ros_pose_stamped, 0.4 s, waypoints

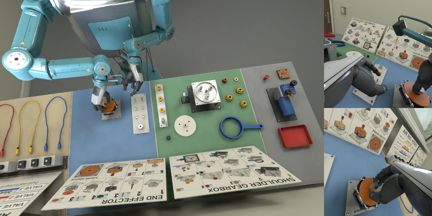R 454 -106 915, 0 0 -100, 75 -66 0, 26, tips 16 26 124, 24 67 125, 7 68 125. L 408 18 921, 51 -64 -57, -78 -62 0, 18, tips 15 -24 124, 15 -71 126, 6 -44 74. Base. Camera 817 157 1734, -33 1 -94, 17 98 -5
right_pose: {position: {x: 0.4537, y: -0.1058, z: 0.9152}, orientation: {x: 0.912, y: 0.410, z: 0.001, w: 0.002}}
right_gripper: {position: 0.0263}
right_thumb: {thumb_x: 0.0163, thumb_y: 0.0261, thumb_z: 0.1244}
right_index: {index_x: 0.0241, index_y: 0.0671, index_z: 0.1252}
right_middle: {middle_x: 0.0066, middle_y: 0.0678, middle_z: 0.1254}
left_pose: {position: {x: 0.4084, y: 0.0181, z: 0.9209}, orientation: {x: 0.799, y: -0.386, z: 0.416, w: 0.199}}
left_gripper: {position: 0.0183}
left_thumb: {thumb_x: 0.0150, thumb_y: -0.0240, thumb_z: 0.1243}
left_index: {index_x: 0.0153, index_y: -0.0709, index_z: 0.1257}
left_middle: {middle_x: 0.0065, middle_y: -0.0436, middle_z: 0.0738}
base: {forward: 0.0000, left: 0.0000, turn_left: 0.000}

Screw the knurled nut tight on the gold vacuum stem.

right_pose: {position: {x: 0.4534, y: -0.1066, z: 0.9147}, orientation: {x: 0.725, y: 0.689, z: 0.001, w: 0.002}}
right_gripper: {position: 0.0336}
right_thumb: {thumb_x: 0.0162, thumb_y: 0.0228, thumb_z: 0.1244}
right_index: {index_x: 0.0241, index_y: 0.0703, index_z: 0.1252}
right_middle: {middle_x: 0.0066, middle_y: 0.0708, middle_z: 0.1254}
left_pose: {position: {x: 0.4082, y: 0.0179, z: 0.9207}, orientation: {x: 0.799, y: -0.387, z: 0.416, w: 0.200}}
left_gripper: {position: 0.0184}
left_thumb: {thumb_x: 0.0149, thumb_y: -0.0241, thumb_z: 0.1243}
left_index: {index_x: 0.0154, index_y: -0.0705, index_z: 0.1259}
left_middle: {middle_x: 0.0064, middle_y: -0.0436, middle_z: 0.0734}
base: {forward: -0.0001, left: 0.0001, turn_left: 0.000}
